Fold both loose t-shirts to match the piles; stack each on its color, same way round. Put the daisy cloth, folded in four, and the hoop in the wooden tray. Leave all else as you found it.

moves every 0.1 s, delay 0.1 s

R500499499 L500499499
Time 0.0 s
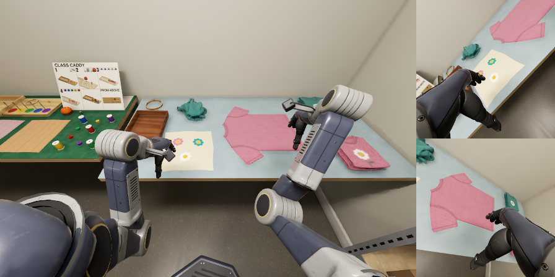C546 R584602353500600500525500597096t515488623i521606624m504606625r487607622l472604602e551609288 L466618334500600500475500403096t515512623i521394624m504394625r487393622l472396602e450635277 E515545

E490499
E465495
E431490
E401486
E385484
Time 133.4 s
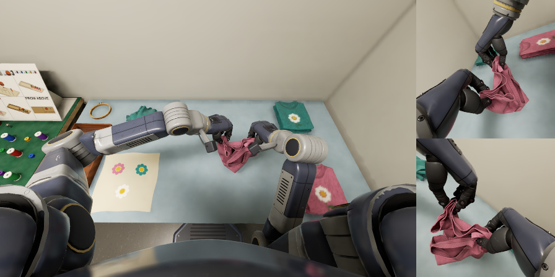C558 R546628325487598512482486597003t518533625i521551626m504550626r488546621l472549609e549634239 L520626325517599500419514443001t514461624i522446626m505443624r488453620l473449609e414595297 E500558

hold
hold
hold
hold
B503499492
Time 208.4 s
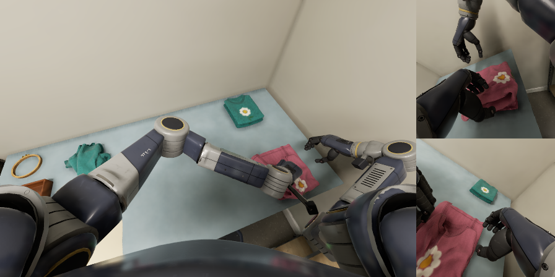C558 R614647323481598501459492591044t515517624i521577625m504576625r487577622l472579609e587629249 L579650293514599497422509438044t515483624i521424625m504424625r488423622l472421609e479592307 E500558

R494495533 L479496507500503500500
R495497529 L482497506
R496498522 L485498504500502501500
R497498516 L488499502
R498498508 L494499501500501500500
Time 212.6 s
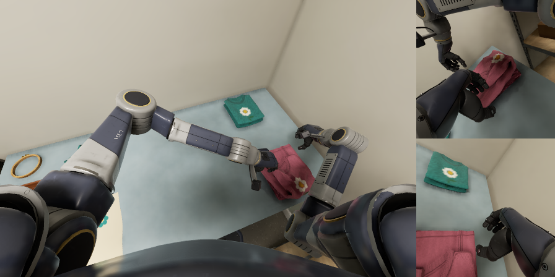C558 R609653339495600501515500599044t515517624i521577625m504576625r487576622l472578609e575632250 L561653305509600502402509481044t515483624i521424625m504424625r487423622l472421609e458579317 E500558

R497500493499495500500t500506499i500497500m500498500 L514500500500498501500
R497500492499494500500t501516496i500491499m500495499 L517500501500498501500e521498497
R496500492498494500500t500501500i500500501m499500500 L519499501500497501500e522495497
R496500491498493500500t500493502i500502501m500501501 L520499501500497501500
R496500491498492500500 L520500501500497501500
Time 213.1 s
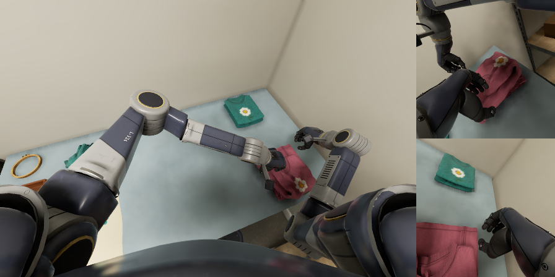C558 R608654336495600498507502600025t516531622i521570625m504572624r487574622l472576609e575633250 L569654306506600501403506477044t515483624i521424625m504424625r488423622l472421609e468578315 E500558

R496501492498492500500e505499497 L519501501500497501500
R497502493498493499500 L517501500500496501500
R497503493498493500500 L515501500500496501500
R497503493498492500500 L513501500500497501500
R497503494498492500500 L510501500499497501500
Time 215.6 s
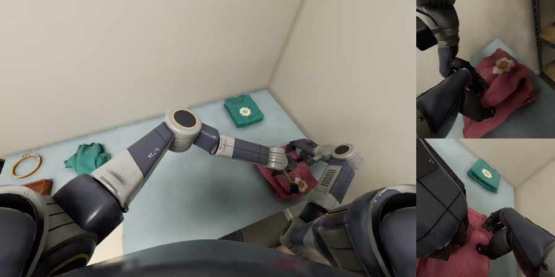C558 R605668329496600501473498596038t515521624i521573625m504574626r487574622l472576609e572633247 L584666308500600500406500465044t515483624i521424625m504424625r487423622l472421609e487584307 E500558

R499499499502500500500
Rt500499500
hold
Rt500505500i500496500m500495500r500496500l500496500 Lt500495500i500503500m500504500r500505500l500505500
R499499498i500495500r500495500 Li500504500m500505500l500506500
R500499497t500505500i500495500m500494500r500495500l500496500 Lt500495500i500504500m500505500r500505500l500506500
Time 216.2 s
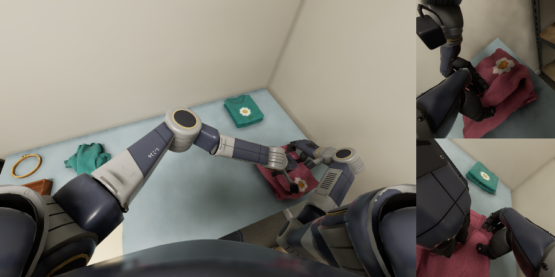C558 R605668329496600504473495596033t515523624i521571626m504571626r487572622l472574609e569634246 L584666308500600500406500465040t515480624i521425625m504426625r488426622l472424609e487584306 E500558

R500500496t500505500i500495500m500494500r500495500l500495500 Lt500496500i500504500m500505500r500505500l500506500
R500500496i500495500m500494500r500495500l500495500 Lt500496500i500504500m500505500r500505500l500505500
R500499496t500505500i500494500m500494500r500495500l500495500 Lt500496500i500504500m500505500r500505500l500505500
Rt500505500i500494500m500494500r500495500l500494500 Lt499496500i500504500m500505500r500505500l501505500
R500499497t500505500i500494500m500494500r500495500l500494500 Lt499496500i500504500m500505500r500505500l501505500
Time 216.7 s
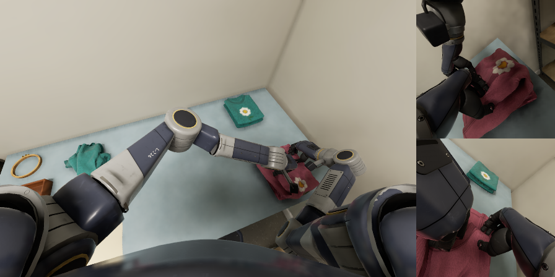C558 R606668328496600504473495596018t515530625i521563626m504562626r487563622l472566609e568634245 L584666308500600500406500465026t516474625i521432625m504434625r488434622l472433609e487584307 E500558

R500499496t500505500i500494500m500494500r500495500l500494500 Lt500495500i500504500m500505500r500506500l500505500
R500499496t500505500i500494500m500494500r500495500l501494500 Lt500495500i500504500m500505500r500506500l500505500
R500500496t500505500i500494500m500494500r500495500l501494500 Lt500495500i500504500m500505500r500506500l500505500
Rt500506499i500494499m500494499r500495500l500494500 Lt500495500i500504500m500505500r500506500l500505500
R499499497t500506500i500493499m500494499r500495500l500494500 Lt500495500i500504500m500505500r500506500l500505500
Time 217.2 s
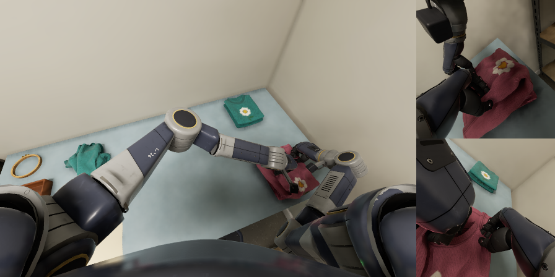C558 R606669326496600504473495596002t515537625i521553626m504552626r487555622l473556610e568634245 L584666308500600500406500465012t515467625i521438625m504442625r487443622l472441609e487584307 E500558

R500499496t500506500i500494499m500495500r500495500l500494500 Lt500495500i500504500m500505500r500506500l500505500
Rt500507500r500494500 Lt500494500i500504500m500506500r500506500l500505500
Rt500510497m500497498 Lt500494499i500505500m500506499r500505499l500505500
Rt502524491i498488495m500493496 Lt500492499i500505500m500507499l500504500
Rt503535484i497482492m501489494 Lt500494500i500506500
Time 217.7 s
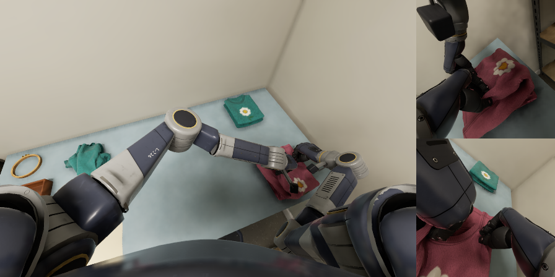C558 R606668326496600504473495596000t515538626i522551626m504549626r487548622l472549610e567634245 L584666308500600500406500465002t515463625i521443626m504448627r487452622l472449609e487584306 E500558

R499499498t504538481i498480491m502489494 Lt500496499i500507499m500503499r500501500
Li500509498
Rm499489494 Lt500491498i500505499m501505498
Lt501479493i499509496m501508496
Lt503467486i498515493m501511494
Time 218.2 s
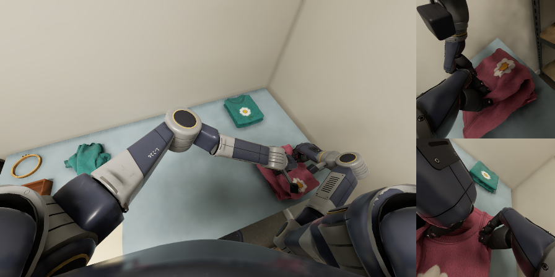C558 R606668325496600504473495596000t516539626i521550626m508549626r487547622l472549610e567634245 L584666308500600500406500465001t515464626i522446627m504449627r487453621l472451609e487584306 E500558

Lt504460481i498520491m501513493
hold
hold
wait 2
R499498500 L498498500i501521491
R499497501 L497496501
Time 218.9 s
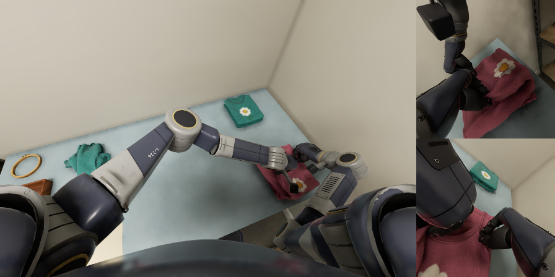C558 R606668325496600504473495596000t516539626i521550626m508549626r487547622l472549610e567634245 L584666308500600500406500465000t513462626i518446626m501449627r487453621l472451609e487584307 E500558

R499495502 L497495503
R498494503 L496494503t505461481
R498494503 L496494503
R499494503 L496494503
R499494502 L497494503
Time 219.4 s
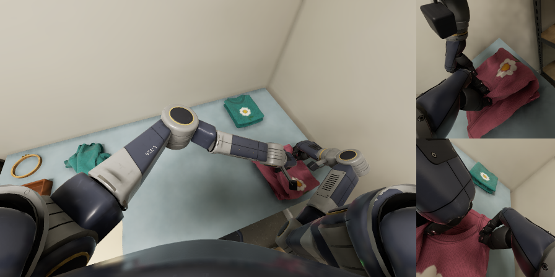C558 R606666327496600504473495596000t516539626i521550626m508549626r487547622l472549610e568634245 L582663310500600500406500465000t514462626i520446626m501449627r487453621l472451609e485583308 E500558

R499495501 L497495503
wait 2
L499499498
hold
L499499499
R499499501 L498499501
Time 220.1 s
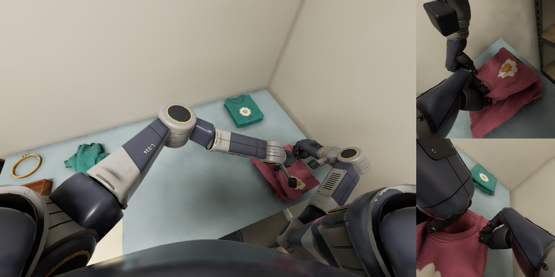C558 R606665328496600504473495596000t516539626i521550626m508549626r487547622l472549610e569634246 L582662311500600500406500465000t514462626i520446626m501449627r487453621l472451609e484582309 E500558

R498499503 L496499503
R497499505 L494499506e497498502
R497499506 L493499508e496497503
R497499507 L493499509e495498503
R498499507 L493500508
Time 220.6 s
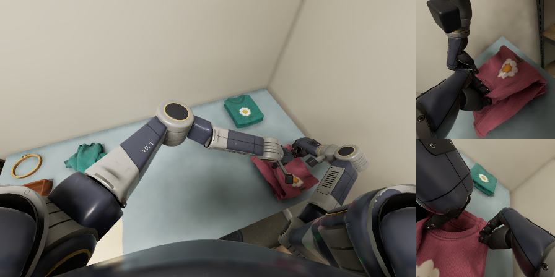C558 R605665330496600504473495596000t516539626i521550626m508549626r487547622l472549610e571633246 L580662314500600500406500465000t514462626i520446626m501449627r487453621l472451609e482581310 E500558

R498499506 L493500508
R497500506 L493501508
R497502506 L494502507
R497504505 L494504507
R498503504 L495505505
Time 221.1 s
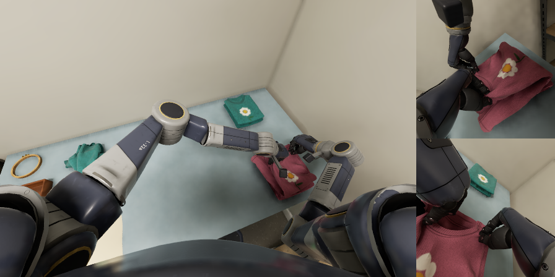C558 R604666334496600504473495596000t516539626i521550626m508549626r487547622l472549610e573633247 L577663319500600500406500465000t514462626i520446626m501449627r487453621l472451609e479582311 E500558

R499502502 L496504503
R499501501
hold
R499499499 L499499499
hold
hold
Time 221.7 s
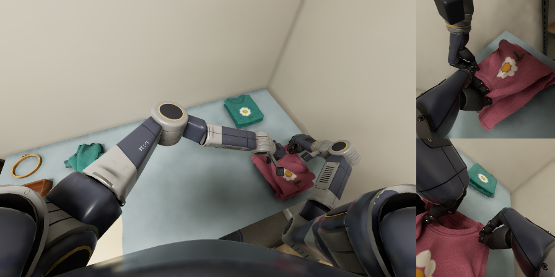C558 R604667336496600504473495596000t516539626i521550626m508549626r487547622l472549610e573633248 L576664321500600500406500465000t514462626i520446626m501449627r487453621l472451609e478583311 E500558

R500500498 L498501498
R501501497 L497502497
R501502497 L497503496
R500501497 L497503496
R500500498
